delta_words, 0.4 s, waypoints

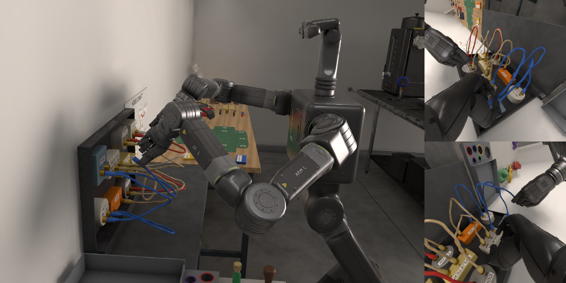R -174 376 1209, -68 71 18, -5 21 -98, 13, tips 17 27 106, 17 67 107, 7 44 74, -10 40 66, -22 39 59. L -187 390 1004, -70 70 -13, -4 -23 -97, 0, tips 18 -37 106, 19 -55 109, 6 -45 62, -10 -43 56, -22 -42 51. Base. Camera 1513, 1 29 96, 100 -4 0

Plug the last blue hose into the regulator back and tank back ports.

R right 52 up 6 away 83 tipnear 7 tipleft 2 open 1t500500500i500501500m500500500r500500500l501500499 L left 8 down 15 away 46 tipnear 12 ccw 1 tipright 3t501493496i501508495m500500500r500500500l500500500 B500500500
